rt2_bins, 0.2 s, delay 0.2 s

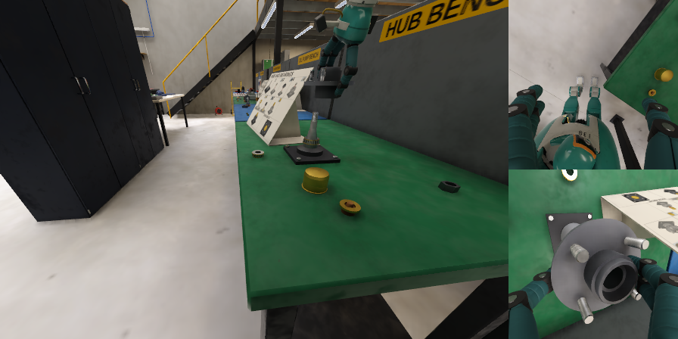R 445 -540 223, 34 -23 -91, 77 -50 40, 84, tips 0 -52 145, 12 49 147, -12 50 147. L 367 -66 320, 0 0 -100, 0 -100 0, 126, tips 0 75 145, 12 -74 147, -12 -74 147. Camera 180 -59 216, 69 -56 -45, -63 -78 0

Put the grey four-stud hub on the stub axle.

0 131 130 121 127 127 129 115 128 128 128 128 128 128 128 128 128 128 128 128 128 128 128 0 128 128 128 128 128 128 128 128 128
